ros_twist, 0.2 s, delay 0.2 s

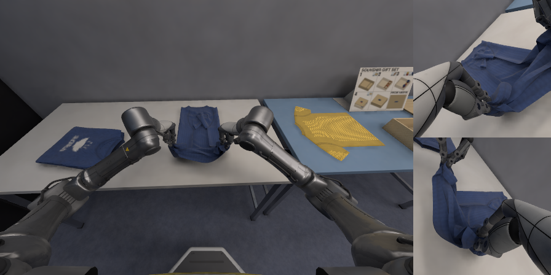R 567 -83 147, 0 1 -100, 77 64 1, 0, tips 17 41 135, 26 54 136, 5 55 137, -11 52 132. L 569 162 160, 0 0 -100, -96 28 0, 0, tips 17 -41 135, 26 -55 136, 8 -51 135, -11 -51 131. Base. Head 0 46. Camera 136 0 646, 69 0 -72, 0 -100 0

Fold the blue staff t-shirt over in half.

right_twist: {linear: {x: 0.079, y: 0.001, z: 0.086}, angular: {x: -0.03, y: 0.03, z: -0.33}}
right_gripper: {position: 0.000}
right_thumb: {thumb_x: 0.000, thumb_y: 0.000, thumb_z: 0.000}
right_index: {index_x: 0.000, index_y: 0.000, index_z: 0.000}
right_middle: {middle_x: 0.000, middle_y: 0.000, middle_z: 0.000}
right_ring: {ring_x: 0.000, ring_y: 0.000, ring_z: 0.000}
left_twist: {linear: {x: 0.076, y: 0.001, z: 0.079}, angular: {x: 0.00, y: 0.01, z: 0.22}}
left_gripper: {position: 0.000}
left_thumb: {thumb_x: 0.000, thumb_y: 0.000, thumb_z: 0.000}
left_index: {index_x: 0.000, index_y: 0.000, index_z: 0.000}
left_middle: {middle_x: 0.000, middle_y: 0.000, middle_z: 0.000}
left_ring: {ring_x: 0.000, ring_y: 0.000, ring_z: 0.000}
cmd_vel: {linear: {x: 0.000, y: 0.000}, angular: {z: 0.00}}
head: {pan: 0.00, tilt: 0.00}
